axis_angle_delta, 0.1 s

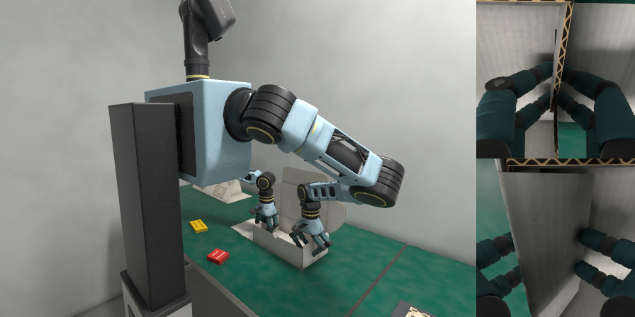R 394 -139 849, 0 -4 -100, 2 100 -4, 39, tips 19 -28 113, 19 27 112, -19 26 110, -19 -27 112. L 401 77 844, 2 0 -100, 1 100 0, 0, tips 17 5 130, 19 -8 130, -19 -6 130, -19 6 130. Base. Camera -298 -567 1337, 64 75 -19, 76 -65 -2

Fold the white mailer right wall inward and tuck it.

right position: 0.1 0.2 0.0; rotation: -0.85 0.34 0.40 0.2; gripper: 3.9; thumb: 0.0 0.1 0.0; index: 0.0 0.1 0.0; middle: 0.0 0.3 0.0; ring: 0.0 0.3 -0.2
left position: 0.1 0.3 -1.0; rotation: -0.58 -0.75 0.32 0.1; thumb: 0.2 -2.3 -1.4; index: 0.0 3.4 -2.4; middle: 0.0 3.3 -2.5; ring: 0.0 -3.3 -2.5
base: 0.0 0.0 0.0
